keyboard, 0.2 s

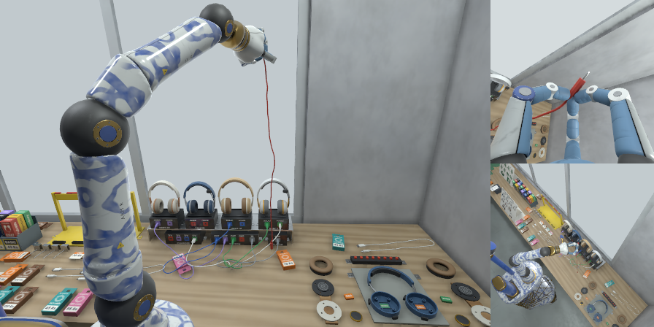R 59 -48 826, 46 21 86, 81 -49 -31, 4, tips 0 -12 132, 6 8 131, -6 5 131. Base. Camera 784, -1 33 94, 100 4 0

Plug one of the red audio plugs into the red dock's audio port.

> d10 f22 s26 e2 x4
